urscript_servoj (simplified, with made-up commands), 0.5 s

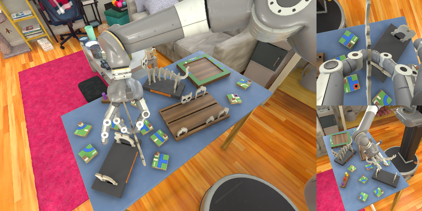R joints -12 69 41 54 -42 103 -72, 545 411 184, -55 19 -81, 21 97 9, 0, tips 0 -12 175, 30 94 176, 0 10 178, -30 94 177. Torso joints 787. Camera 255 455 638, 56 -29 -77, -50 -86 -4
servoj([-0.2015, 1.2041, 0.7226, 0.9507, -0.7249, 1.8023, -1.2579])
rq_move(255)
set_thumb([0.000, -0.012, 0.175])
set_index([0.030, 0.094, 0.176])
set_middle([0.000, 0.010, 0.178])
set_ring([-0.030, 0.094, 0.177])
set_torso([0.787])

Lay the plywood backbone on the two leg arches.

servoj([-0.1732, 1.1315, 0.7662, 1.1188, -0.4777, 1.4038, -0.7500])
set_thumb([0.000, 0.013, 0.161])
set_middle([0.000, -0.029, 0.152])
